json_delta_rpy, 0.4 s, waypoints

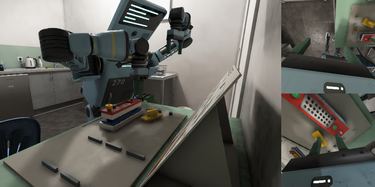R 410 -160 122, 0 0 -100, -92 38 0, 46. L 370 177 322, 0 0 -100, 0 -100 0, 110. Base. Camera 898 -627 282, -69 69 -23, 70 71 2

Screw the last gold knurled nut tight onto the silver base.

{"right": {"position": {"x": -2.3, "y": 33.1, "z": -3.8}, "rotation": {"roll": -0.1, "pitch": 0.1, "yaw": 42.4}}, "left": {"position": {"x": 0.2, "y": 0.3, "z": -0.3}}}
